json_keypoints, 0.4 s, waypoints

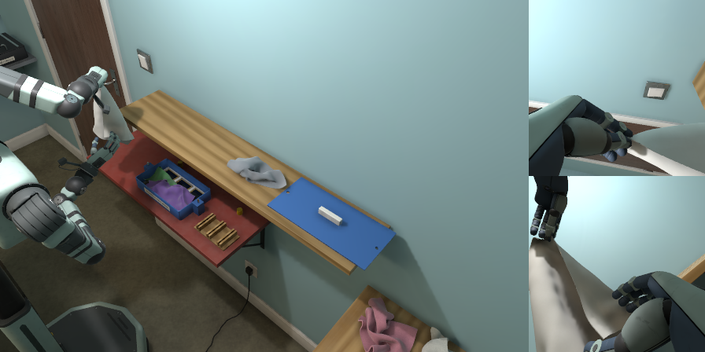R 428 122 1157, 67 70 25, 60 -71 38, 58, tips 12 4 104, 17 75 105, 3 75 105, -11 75 102. L 475 141 1351, 20 69 -69, -83 -26 -49, 0, tips 12 -40 104, 19 -45 106, 4 -35 104, -10 -38 102. Base. Camera -49 -1132 2116, 53 50 -69, 69 -72 1
{"right": {"points": [347.9, 38.1, 1126.7, 404.6, 149.9, 1142.0, 451.5, 94.6, 1171.8], "thumb": [12.5, 3.7, 104.4], "index": [17.5, 74.6, 105.2], "middle": [3.3, 74.8, 105.0], "ring": [-10.6, 75.2, 102.3]}, "left": {"points": [450.6, 58.3, 1433.9, 466.4, 138.7, 1345.7, 483.0, 143.8, 1355.6], "thumb": [12.3, -39.7, 104.5], "index": [18.9, -45.4, 106.5], "middle": [3.6, -34.9, 103.6], "ring": [-10.4, -38.1, 101.8]}, "base": [0.0, 0.0, 0.000]}

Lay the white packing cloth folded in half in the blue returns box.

{"right": {"points": [350.4, 43.0, 1126.5, 407.6, 154.4, 1142.4, 453.7, 98.7, 1173.2], "thumb": [12.7, 3.6, 104.4], "index": [17.5, 74.8, 105.2], "middle": [3.3, 75.0, 105.0], "ring": [-10.5, 75.4, 102.3]}, "left": {"points": [450.1, 55.6, 1433.9, 465.8, 136.1, 1345.7, 482.5, 141.2, 1355.6], "thumb": [17.4, -73.6, 84.2], "index": [15.3, -21.1, 93.8], "middle": [4.7, -28.8, 99.7], "ring": [-10.4, -38.7, 101.6]}}
